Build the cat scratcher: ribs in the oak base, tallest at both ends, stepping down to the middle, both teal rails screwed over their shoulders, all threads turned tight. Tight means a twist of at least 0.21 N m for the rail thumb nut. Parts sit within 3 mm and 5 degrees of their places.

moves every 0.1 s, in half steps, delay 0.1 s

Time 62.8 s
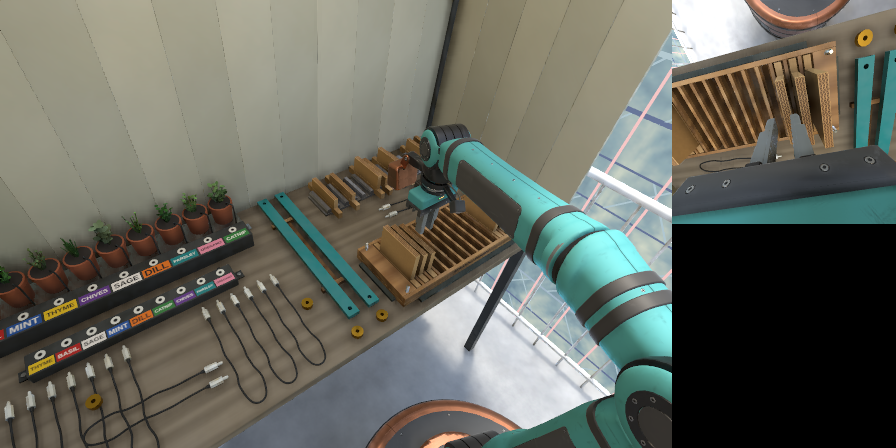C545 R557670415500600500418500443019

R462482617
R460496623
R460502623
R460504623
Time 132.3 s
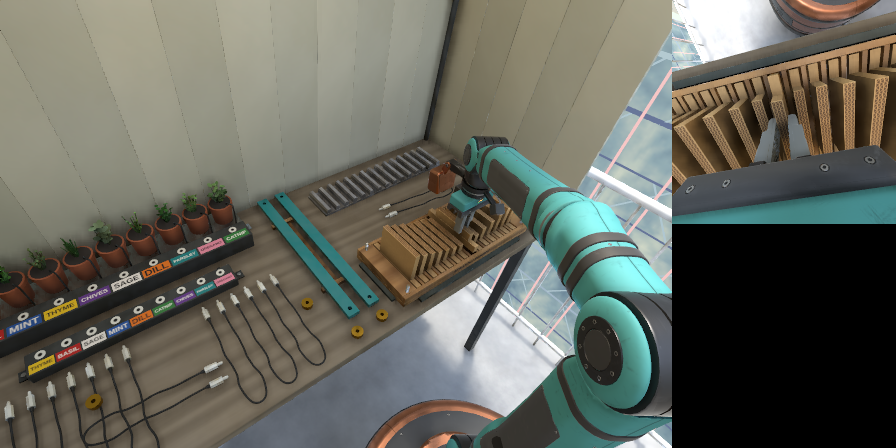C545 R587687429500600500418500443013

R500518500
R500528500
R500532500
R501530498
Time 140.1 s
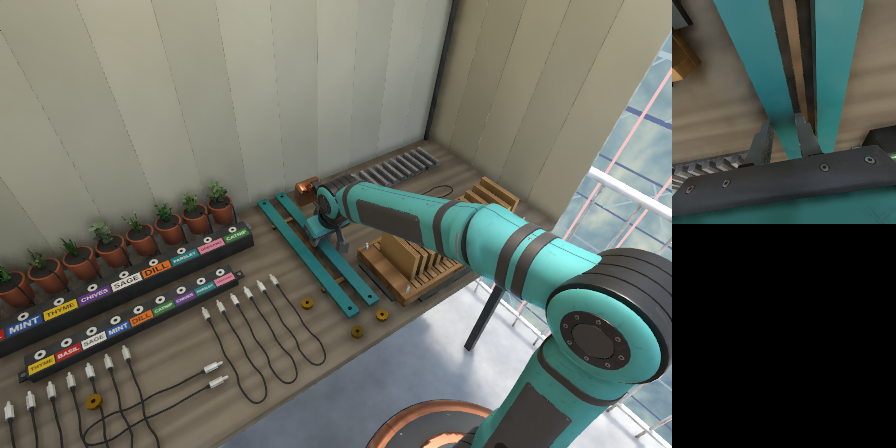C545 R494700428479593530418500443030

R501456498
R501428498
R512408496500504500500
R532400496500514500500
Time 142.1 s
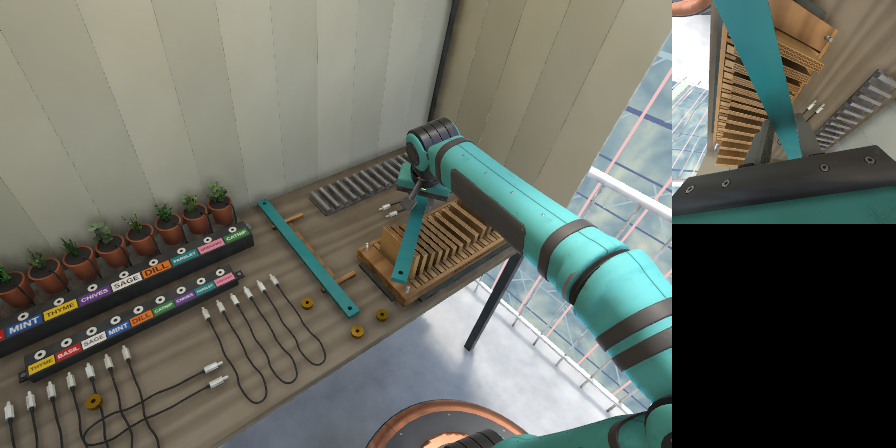C545 R556660421511594532406499534030

R595476485500542500500
R595478485500542500500
R595480485498542501500
R594486486497542499500
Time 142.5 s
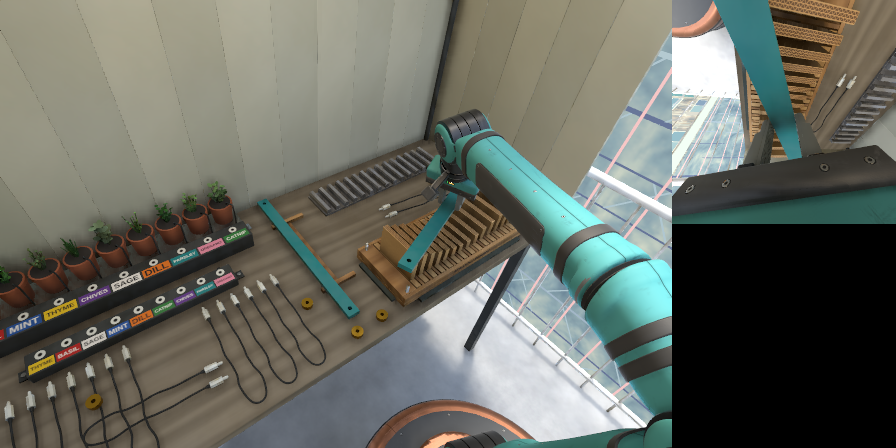C545 R573656419518595527418499558030

R592496486499542498500
R589512487499540498500
R574536489499534499500
R549564493499522499500
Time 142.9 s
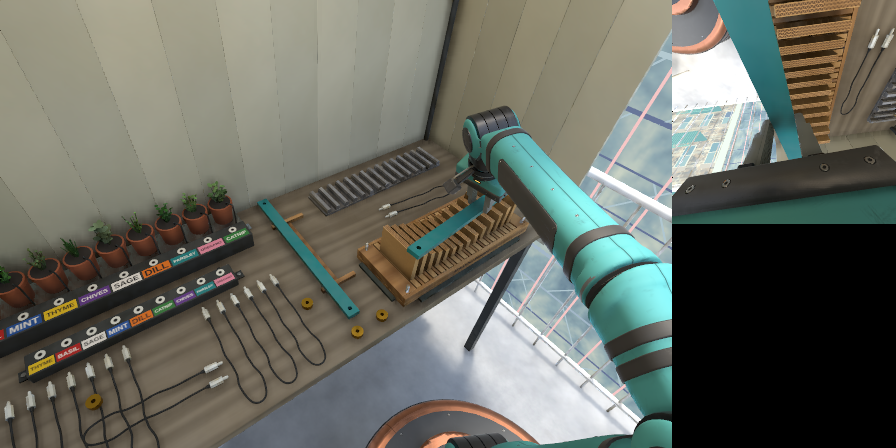C545 R589655416524595521436499576030

R524590496
R510608497
R503608500
R501594498
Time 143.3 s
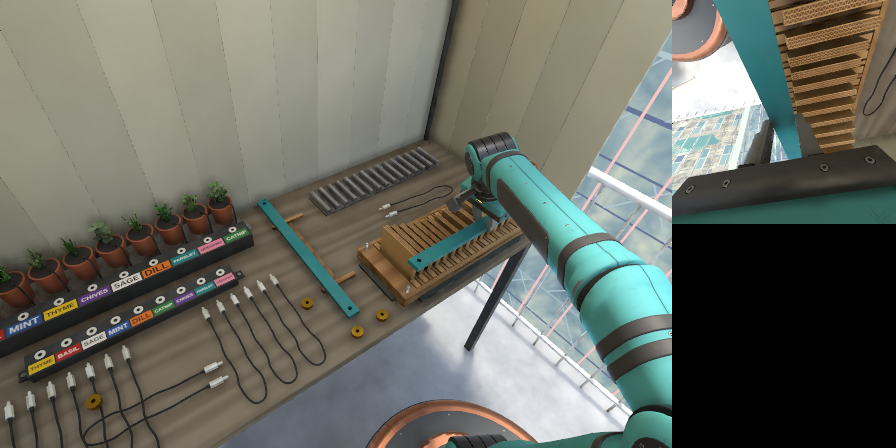C545 R594671416526595519441500581030

R498570499
R500548497
R500528500
R501512498
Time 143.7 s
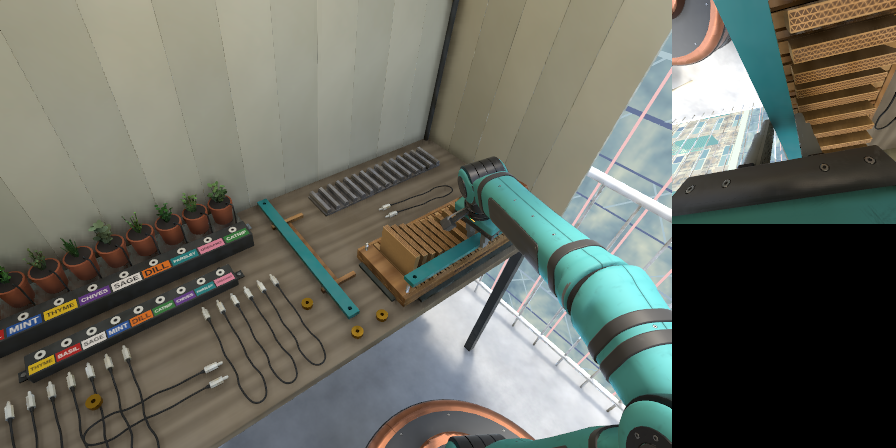C545 R594684416526595519441500581030

hold
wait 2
R498502499502502501500
R497502500
hold
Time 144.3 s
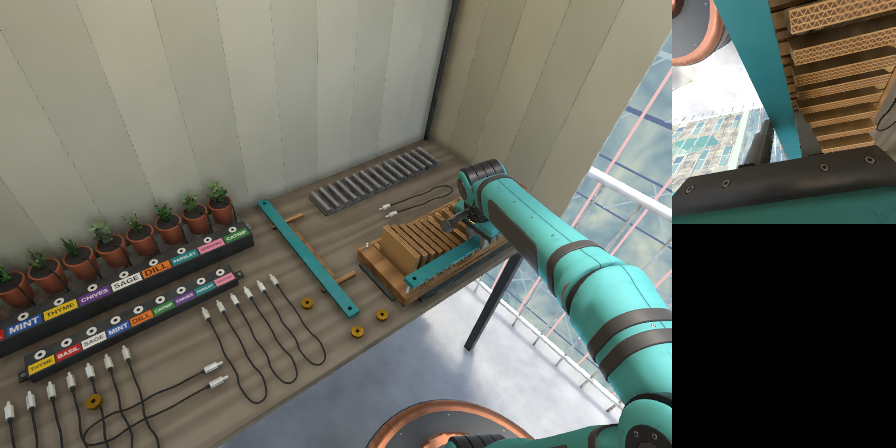C545 R594685416526595519441500581030

R500500500
hold
hold
R501504498
R501510498
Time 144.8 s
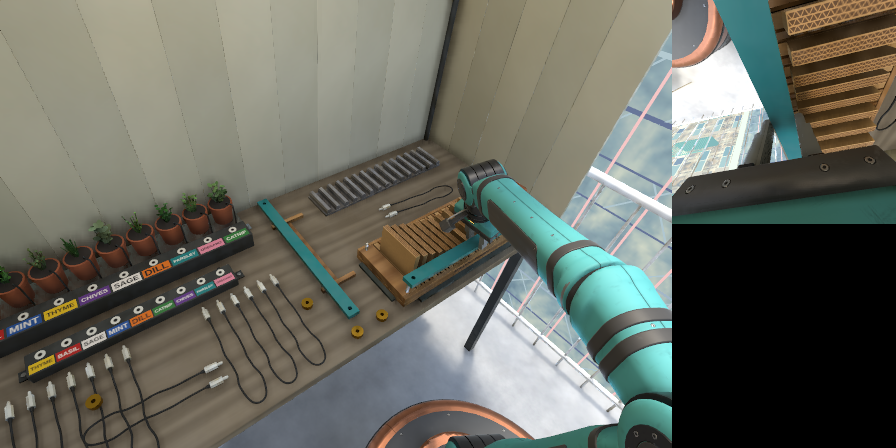C545 R594685416526595519442499581030

R501518498
R501522498
R500522497
R498520499
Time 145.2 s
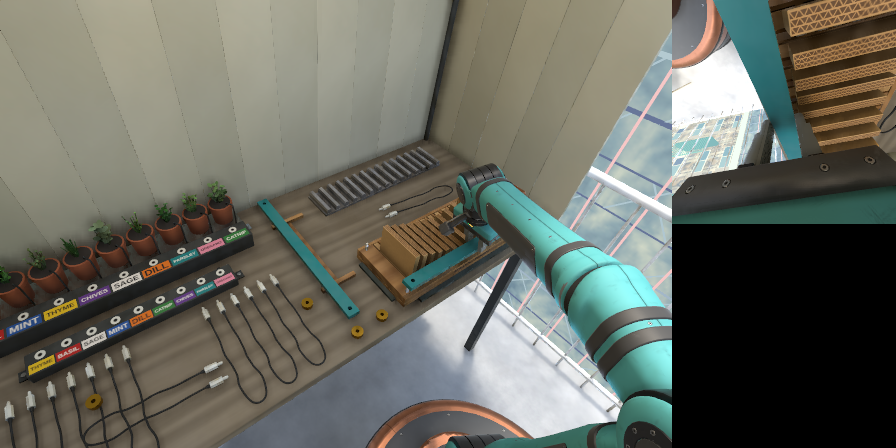C545 R594687416526595519442499581030

R498516499
R500512500
hold
hold
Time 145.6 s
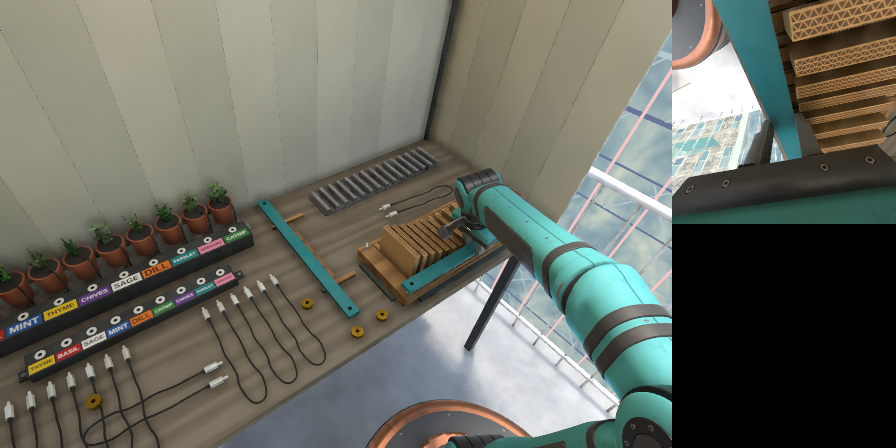C545 R594691416526595519442499581030

hold
R501502498500500500512
hold
hold
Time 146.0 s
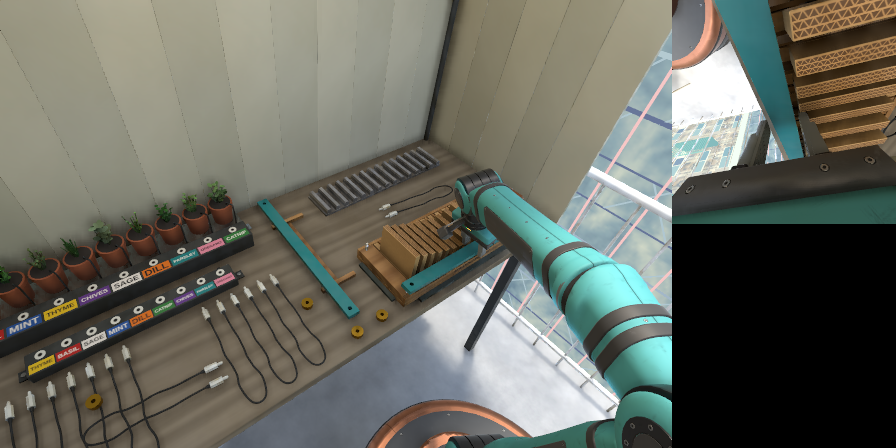C545 R594691416526595519442499581040

R500500497
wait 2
R500498500
R500488500
R498474496
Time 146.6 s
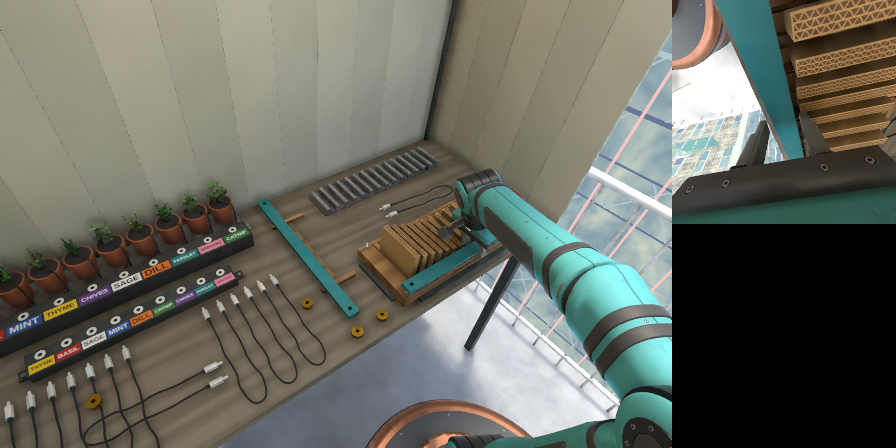C545 R594690416526595519442500581042

R483450486499500502500
R464434472498500503500
R439430454
R422438441497500505500
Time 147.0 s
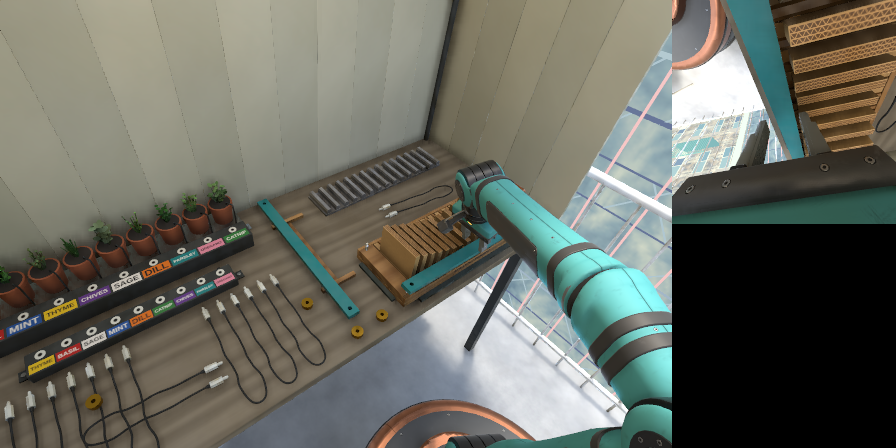C545 R591683414525595518442500581042

R410448433497500505500
R405458430495500507500
R400466426495500507500
R400470426494500508500
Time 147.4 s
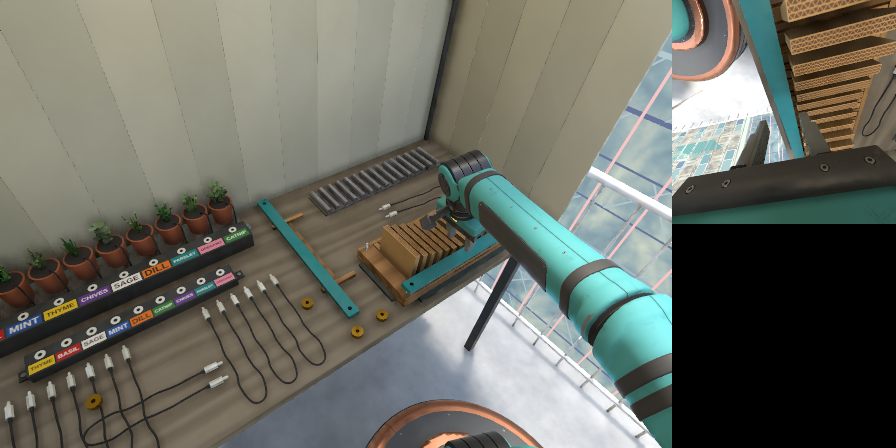C545 R576672403523596517442500581042

R400480426494500508500
R402492430494500508500
R417514438
R433536452497498505500
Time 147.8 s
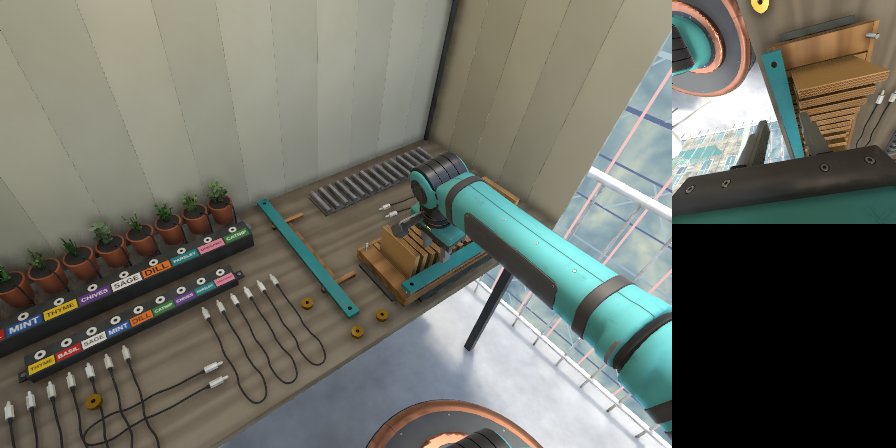C545 R558668390519597514442499581042

R459566471
R481586486
R494590495
R500578497
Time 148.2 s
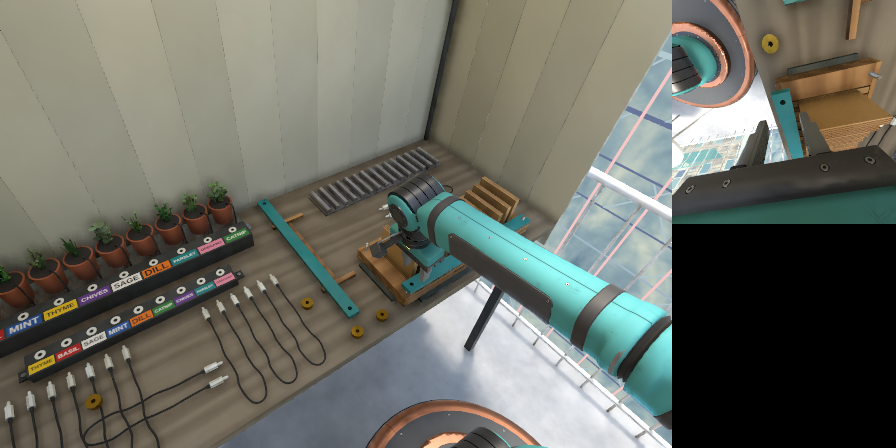C545 R549677383517598513441500581042

R501556498
R501536498
R500518500
hold
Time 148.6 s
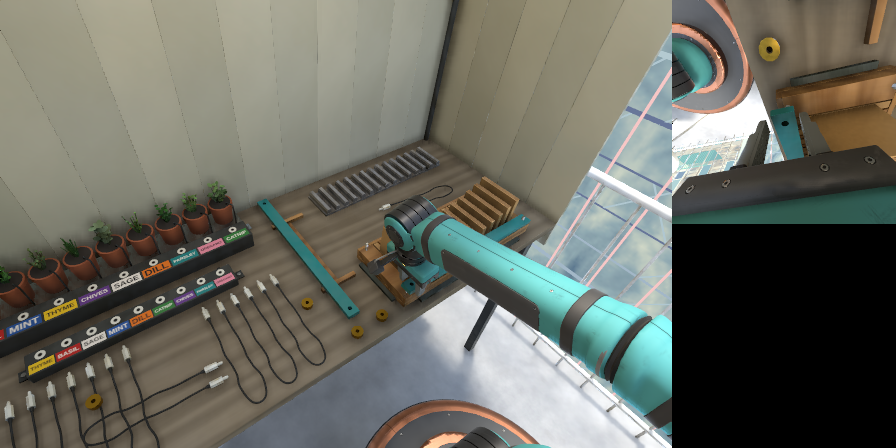C545 R549689383517598513441500581042

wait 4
R500502500
hold
hold
R500502500500500500485
hold
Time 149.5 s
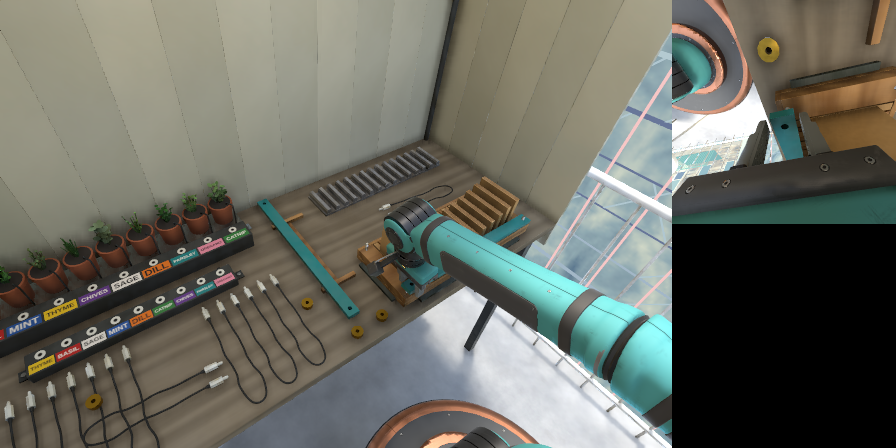C545 R549689383517598513441499581042

hold
R500502500500500500495
R499500502500502500500
R496500505500502500494
R494498508500504500500
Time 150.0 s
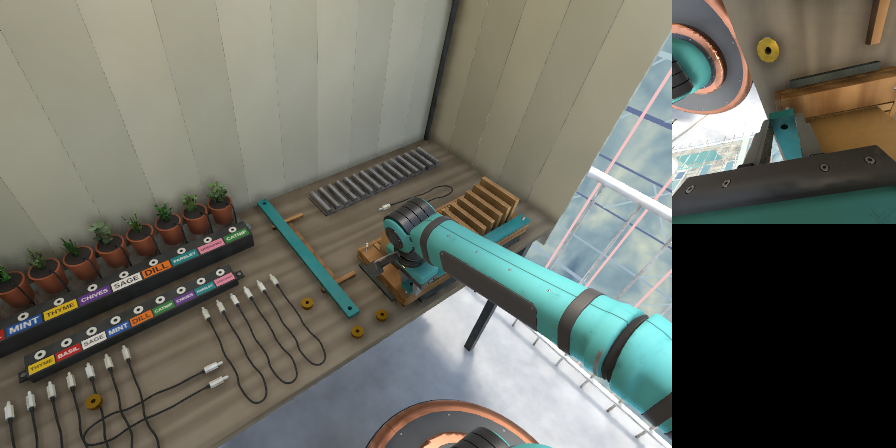C545 R549690384517598513441500581031

R494500508
R495504504
R497508500
R500514500
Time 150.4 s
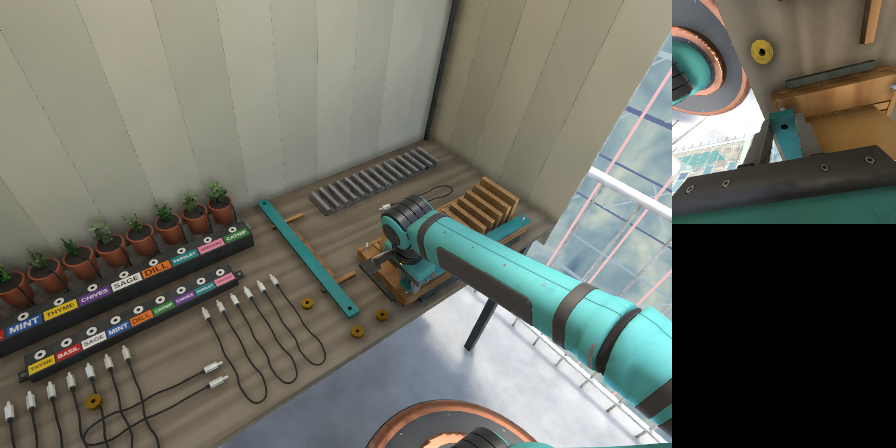C545 R548689385517598512443500582031

R500518500
R500522500
R501524498
R501522498
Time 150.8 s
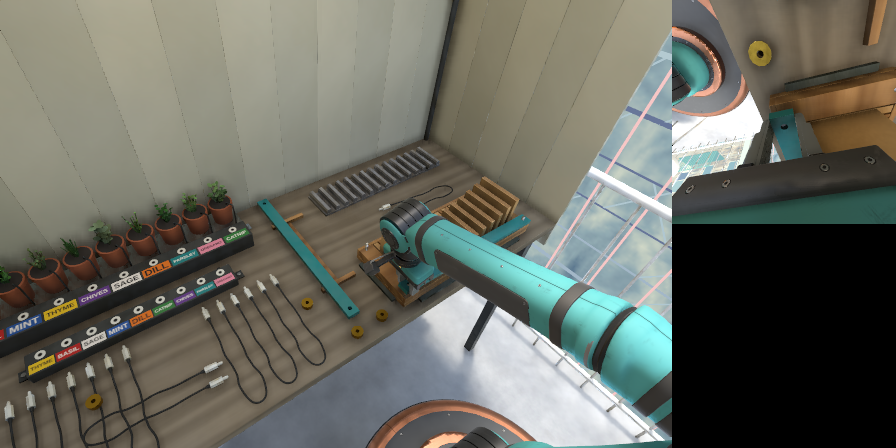C545 R548692385517598513443500582031

R501518498
R500510500
R500506500
hold
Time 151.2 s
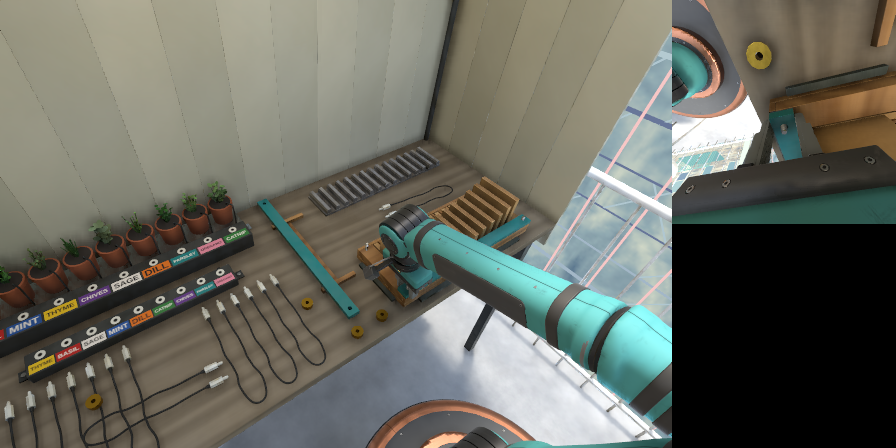C545 R548695385517598513443500582031

hold
R501502498499500502515
hold
hold
R500500500
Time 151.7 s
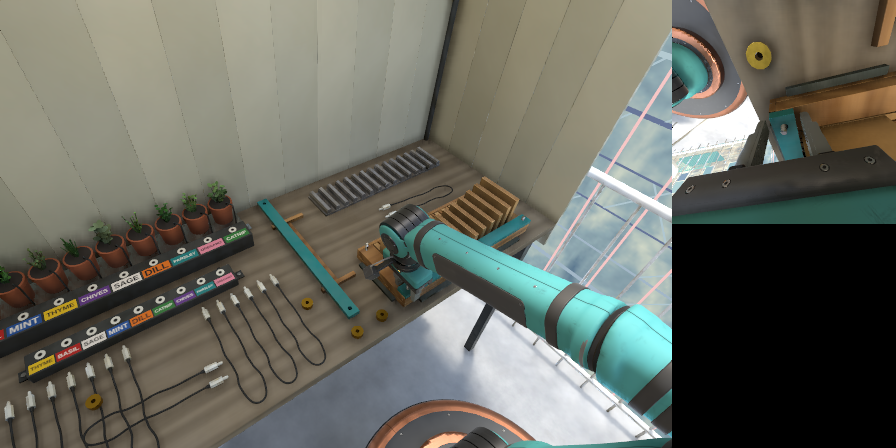C545 R548696385517598512443500582046

hold
hold
R500494497
R500480497
R493462503501496498500
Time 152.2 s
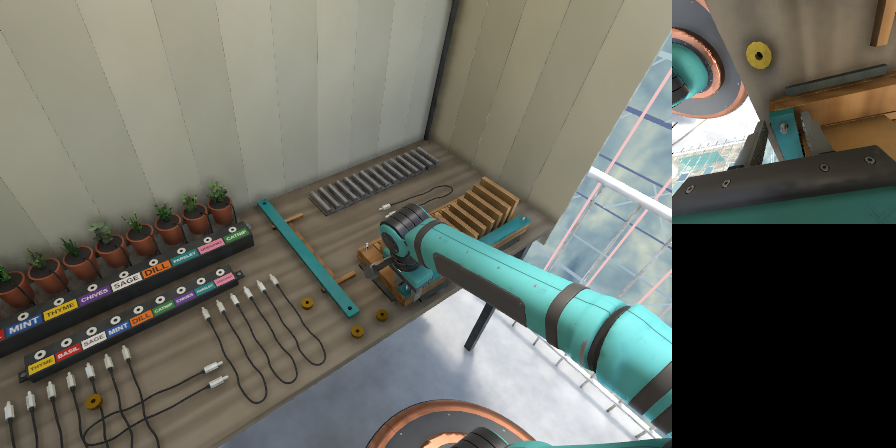C545 R548695385517598512443500582046

R480446511501486498500
R465444519501476498500
R453456527502466497500
R444472532503460497500
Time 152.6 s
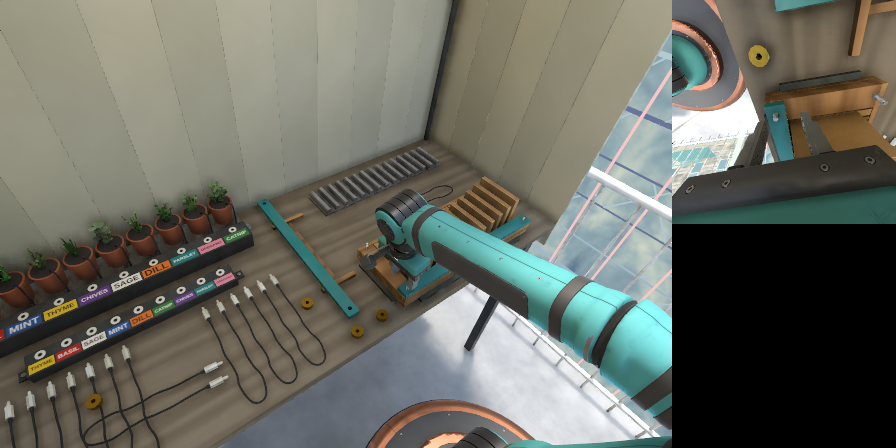C545 R545687387517598514437500578046

R439486534503456497500
R437492536504456499500
R437498534504456499500
R437502533504458499500
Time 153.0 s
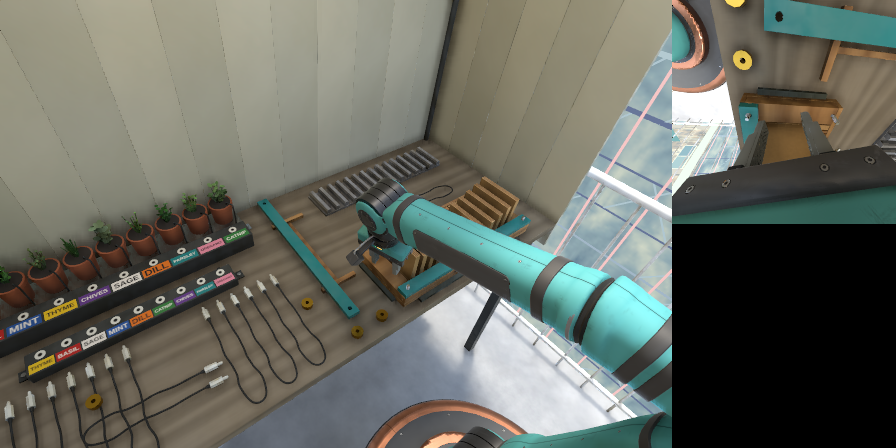C545 R533683394514597520417500556046

R437502532504458500500
R438504533504458500500
R438504533504456498500
R437504532504456499500
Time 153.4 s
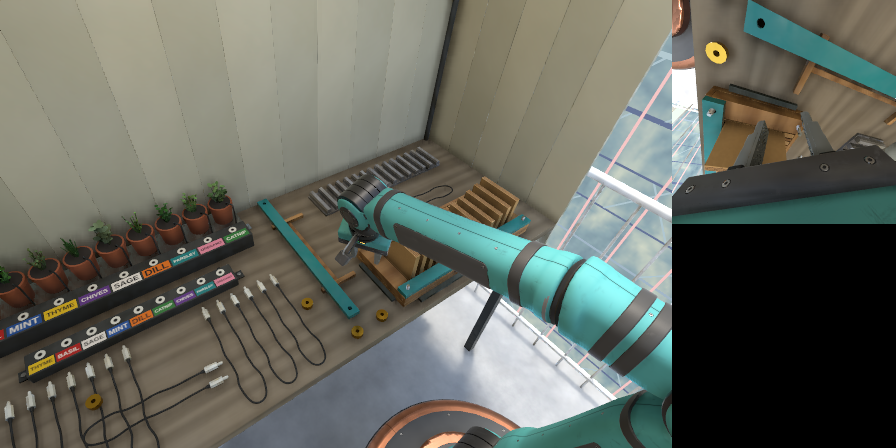C545 R523683399509596525406500535046

R436506531504456501500
R437504532506458501500
R436504532506458501500
R436504531506456502500
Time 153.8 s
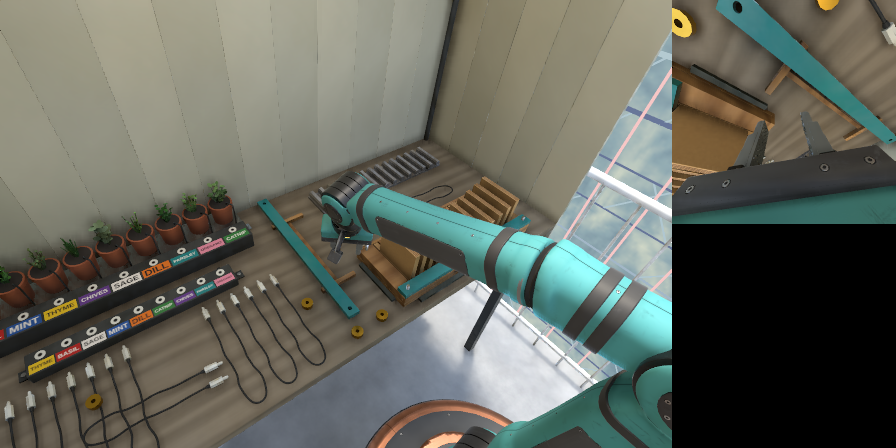C545 R510683406502595530400501505046

R436506531504456502500
R438506533504456502500
R437510532504458502500
R437512530506458503500
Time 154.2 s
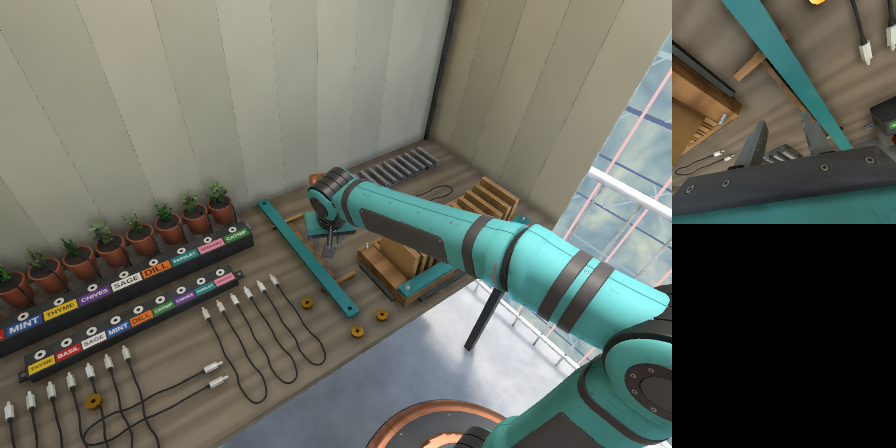C545 R498684412493595531403500477046

R436516529505458503500
R440520528504458501500
R444530526504462502500
R456532521504470502500
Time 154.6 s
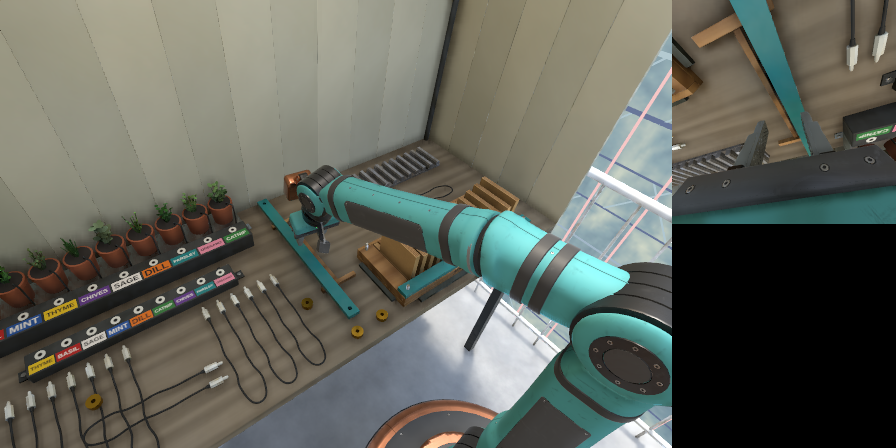C545 R487688417484594531412501453046

R473530510502482504500
R491520504501492503500
R498512499
hold
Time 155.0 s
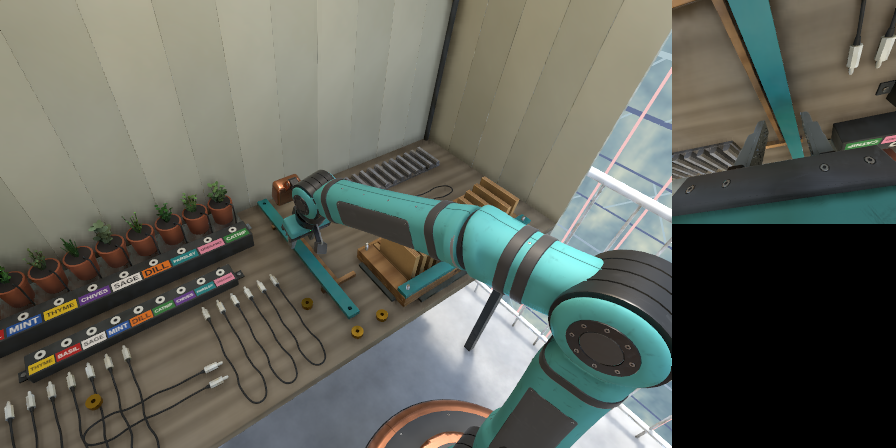C545 R482692420480593530418500443046

R501502498
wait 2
R501514498
R502528497
R502538497
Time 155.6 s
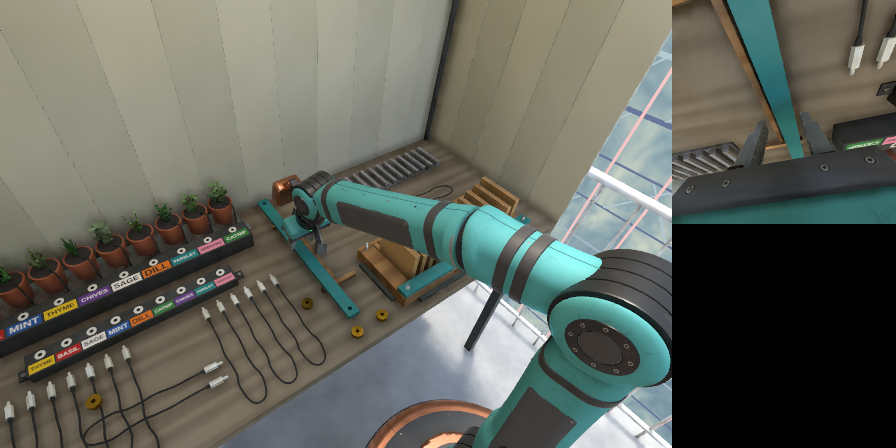C545 R482693420480593530418500443046

R504536498
R504524498
hold
hold
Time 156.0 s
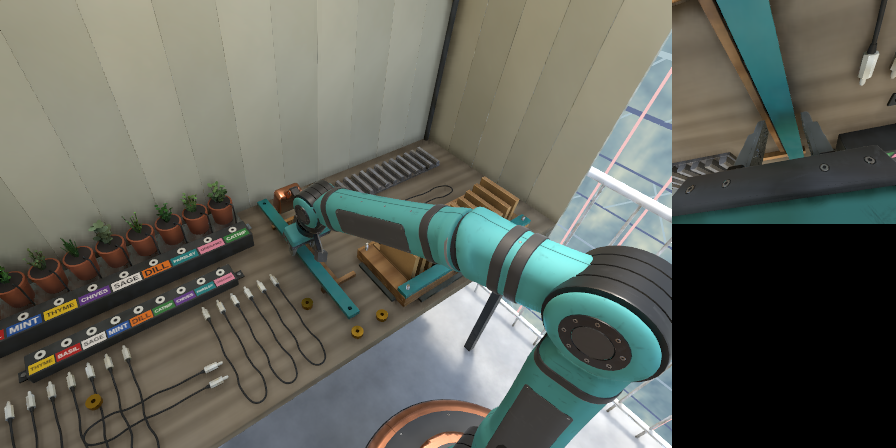C545 R482699420480593529418500443046

R501500498
hold
R501500498500500500460
R501500498500500500460
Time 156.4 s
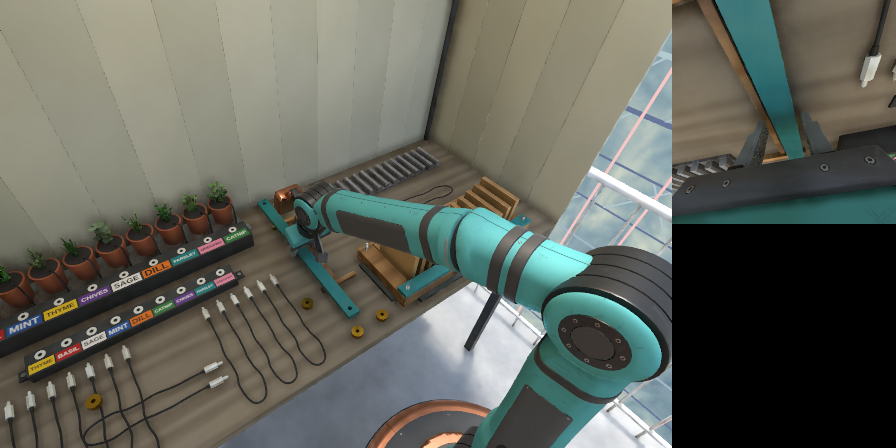C545 R482700419480593530418500443044

R501500498500500500466
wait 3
R501498498
R500488500
R501470498
R503442499
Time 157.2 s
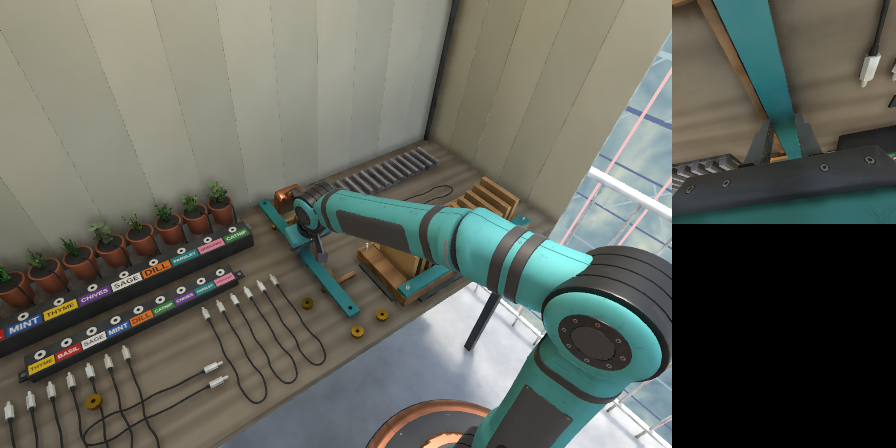C545 R482699419480593529418500443030

R512420501500504500500
R533412513500516500500
R557420520500530500500
R575436527500538500500
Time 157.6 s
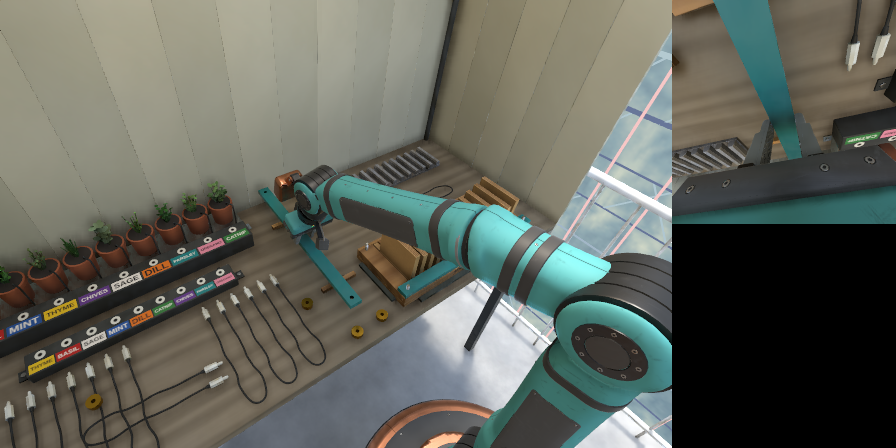C545 R484687420481593530416500446030

R581452528500542500500
R583464530501542498500
R583470530501542498500
R583476530499542497500
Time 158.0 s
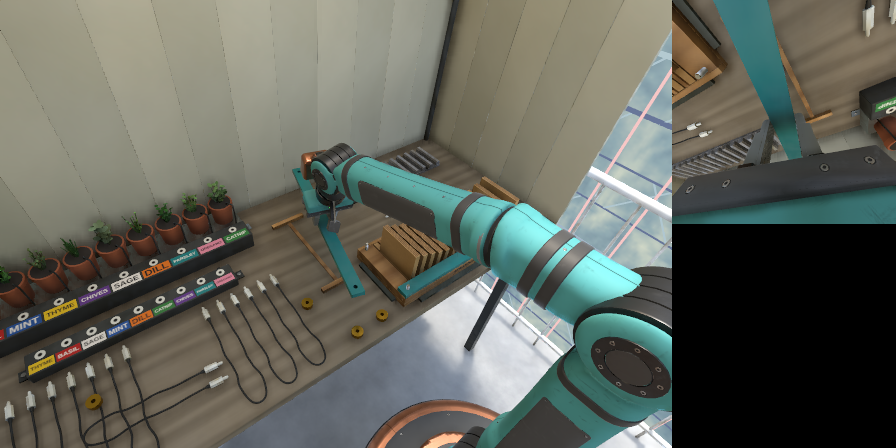C545 R498677425488594533405499468030

R584480528498542499500
R584480529498542500500
R585478529500542500500
R582478529500544498500
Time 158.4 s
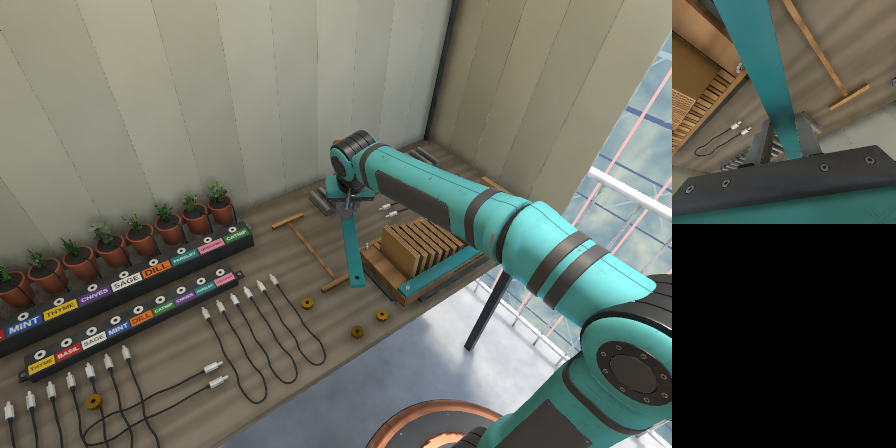C545 R513673431497594534400499494030

R584480527500544498500
R584480526500542498500
R585480526500542500500
R584480527500542500500
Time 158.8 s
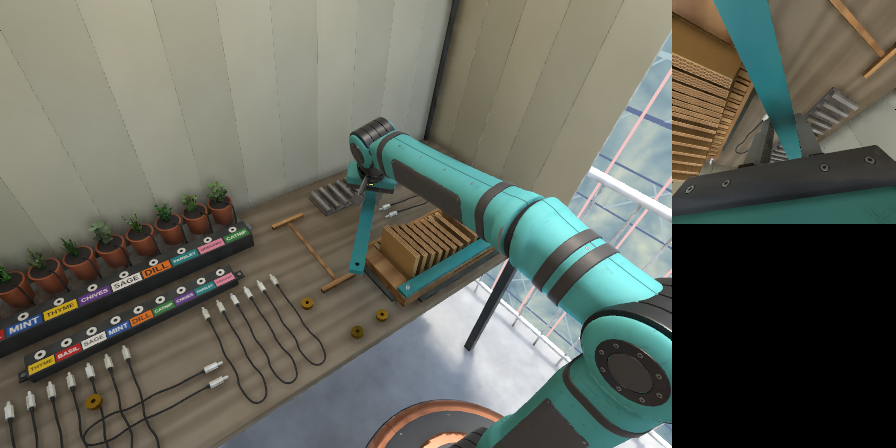C545 R528669436507594533402500521030

R583480528498544501500
R582480528499542498500
R582480527499542498500
R583484524499542498500
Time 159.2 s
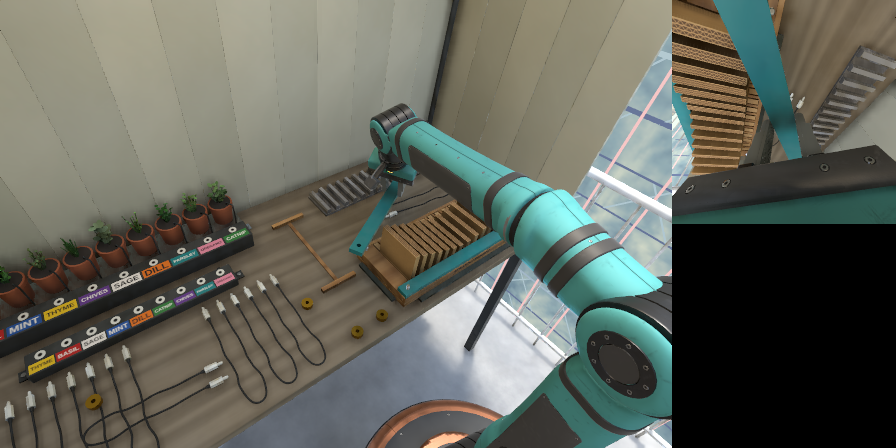C545 R542665441514595529411499546030

R583488525500542500500
R582492526500542500500
R581498527500542500500
R577516524499540499500
